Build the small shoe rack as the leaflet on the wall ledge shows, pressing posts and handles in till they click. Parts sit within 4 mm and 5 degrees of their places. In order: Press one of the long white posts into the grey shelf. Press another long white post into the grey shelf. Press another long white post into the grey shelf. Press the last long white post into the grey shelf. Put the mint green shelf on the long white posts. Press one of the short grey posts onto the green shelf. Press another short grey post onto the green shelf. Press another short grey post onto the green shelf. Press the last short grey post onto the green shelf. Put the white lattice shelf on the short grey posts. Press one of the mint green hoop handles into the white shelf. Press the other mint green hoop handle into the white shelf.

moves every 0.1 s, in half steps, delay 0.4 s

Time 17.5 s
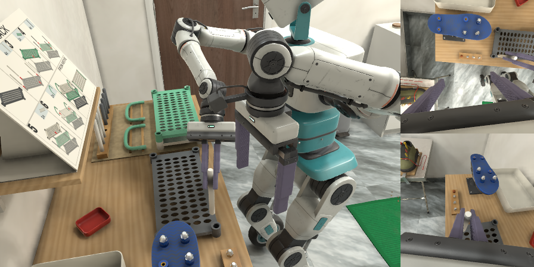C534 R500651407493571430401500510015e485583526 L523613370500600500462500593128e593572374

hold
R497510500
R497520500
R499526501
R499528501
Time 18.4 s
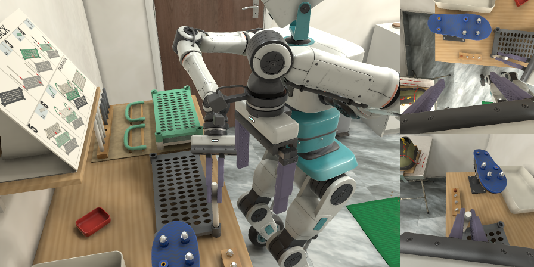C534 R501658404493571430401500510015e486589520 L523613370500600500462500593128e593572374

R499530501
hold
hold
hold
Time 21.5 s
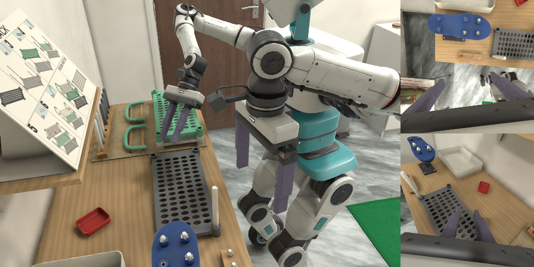C534 R464651471460570441418501557036e483583580 L523612370500600500462500593128e593572374

R416502595501532501500
R414502592500532500500e522514531
R411502589501530499500e518506524
R409502588501528501500e514506517
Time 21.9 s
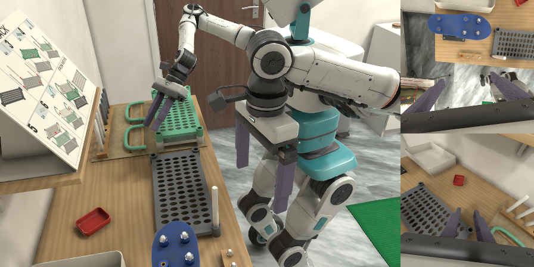C534 R447652492448571452432501574036e490587596 L523613370500600500462500593128e593572374

R408502583501528501500e506506509
R404500579500528500500e497502497
R404500573500528500500
R410498568501526501500
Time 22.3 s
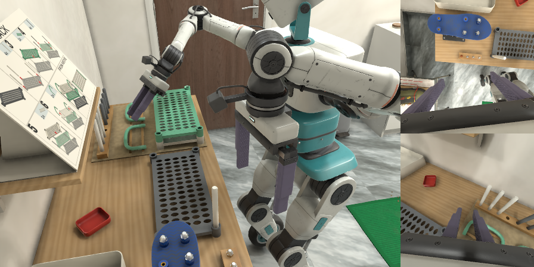C534 R427652513439571465451501587032e495591605 L523613370500600500462500593128e593572374

R428498553501522501500
R451500536500514500500
R476500518500508500500
hold
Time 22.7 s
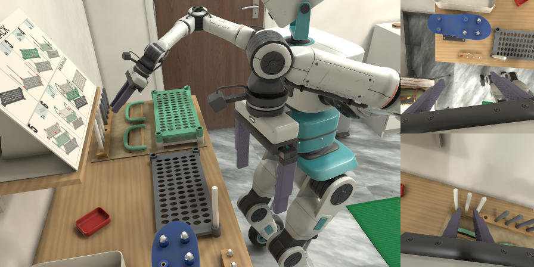C534 R406653530433571479470500595032e495592605 L523613370500600500462500593128e593572374

R500498500500500503500
hold
hold
R482520495
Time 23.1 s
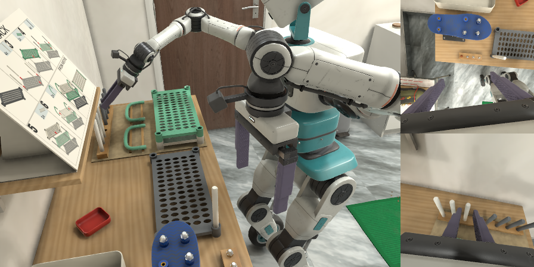C534 R397653537431571485480500598032e493592602 L523613370500600500462500593128e593572374

R463538494e475504468
R455546491e472506463
R458544491500500500500e472508460
R468536492e478512469
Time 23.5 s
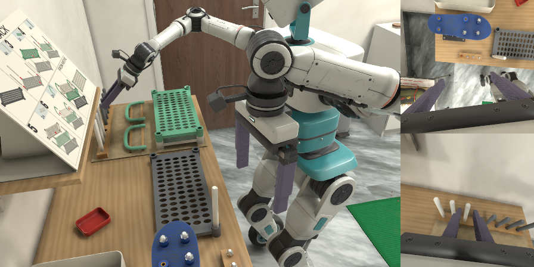C534 R397653537431570485479500598032e493592602 L523612370500600500462500593128e593572374

R475524494
R486512497
hold
hold
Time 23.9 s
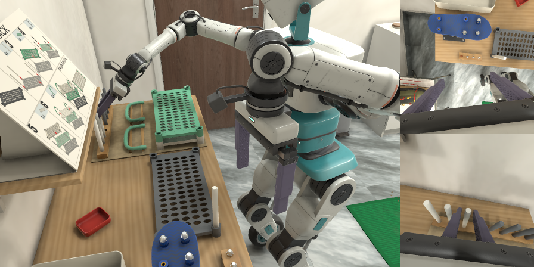C534 R387663535431571485479500598032e487593595 L523613370500600500462500593128e593572374

R500500500500500500468
R499500501
hold
hold
hold
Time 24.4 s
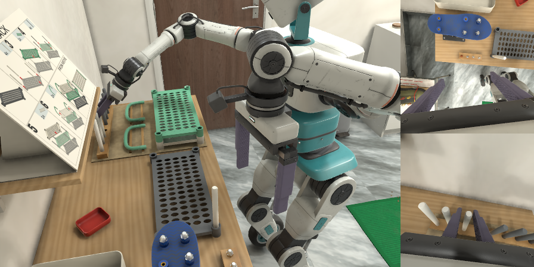C534 R385665534431571485479500598032e485595592 L523613370500600500462500593128e593572374

hold
hold
hold
R500472500
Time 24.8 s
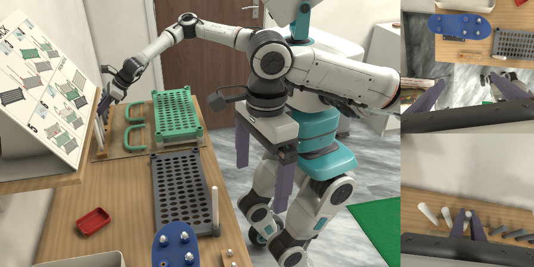C534 R385665534431571485479500598015e485595592 L523613370500600500462500593128e593572374

R504442499
R517428495500498500500
R536430488500494500500
R568444479501488499500e530476537
R597460468501482499500e536486546
R607472455500480500500e535496544
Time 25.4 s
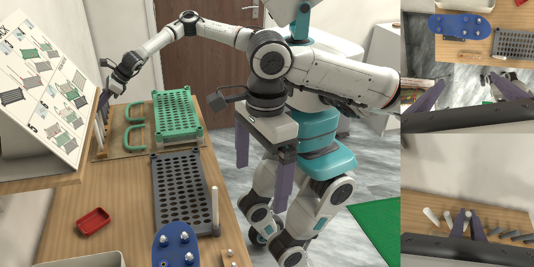C534 R386657534431571485479500598015e486593593 L523613370500600500462500593128e593572374

R604478444499480499500e525494529
R595486425500478497500e507490504
R581492408501476499500e489484480
R565496392500476500500e475480460
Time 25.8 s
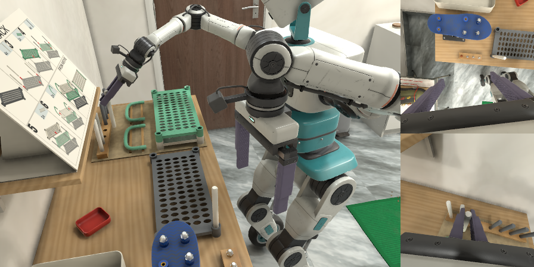C534 R402645528432570478469500595015e492589601 L523613370500600500462500593128e593572374

R553500385499478499500e467478446
R544506382499478499500e463478433
R539504382500478500500e463482424
R536504382500480500500e466486419
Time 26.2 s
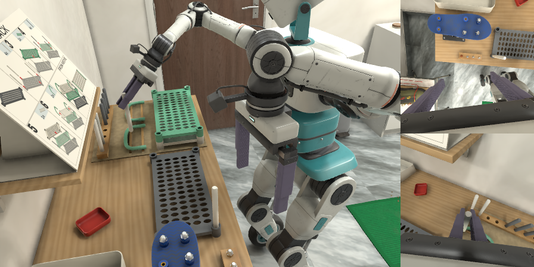C534 R422642511437571468454499589015e494587603 L523612370500600500462500593128e593572374

R536506382499480499500e470488415
R536504382497480500500e475494416
R537504383499480501500e479498412
R537504383500478500500e485500409
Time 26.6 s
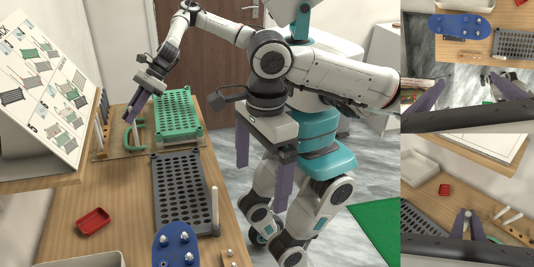C534 R432643485444571458440499580015e486582588 L523613370500600500462500593128e593572374

R536504382500478500500e490502409
R536504382499480501500e494506408
R537504383499480501500e500512408
R537504383497480500500e506516408
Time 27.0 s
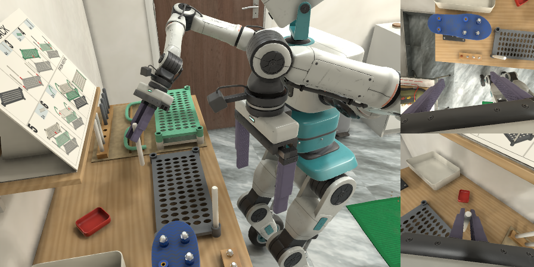C534 R440644459451571450428500570015e481580568 L523612370500600500462500593128e593572374

R536504385497480500500
R536506387499480501500
R533512396500480500500
R525520414499486501500
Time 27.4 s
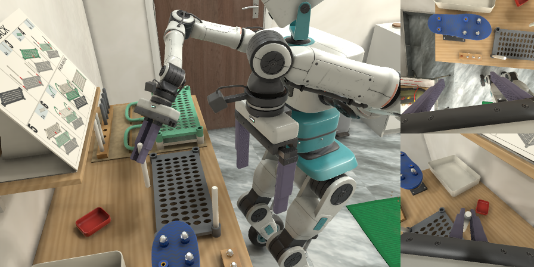C534 R448645432459571443418500558015e480581547 L523613370500600500462500593128e593572374

R518528435499494501500
R512532452
R508534465
R505524482
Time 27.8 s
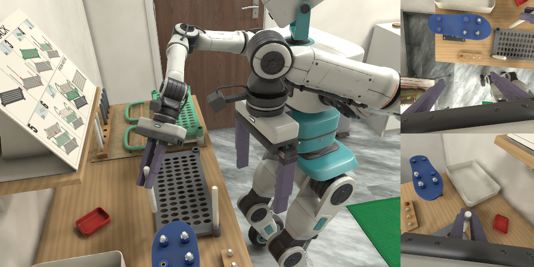C534 R455647411468571438411500546015e483587527 L523613370500600500462500593128e593572374

hold
R499500501
hold
R499502501
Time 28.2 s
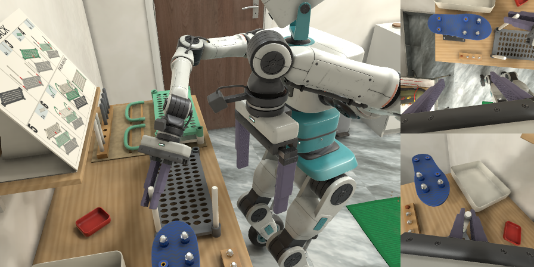C534 R459655398469571437410500544015e487594515 L523613370500600500462500593128e593572374

R499512501
R499522501
R499526501
R499526501
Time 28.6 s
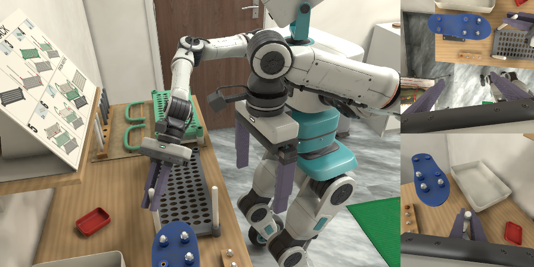C534 R459655398469571437410500544015e487595515 L523613370500600500462500593128e593572374

R500526500
R500526500
R501526501
R500532500
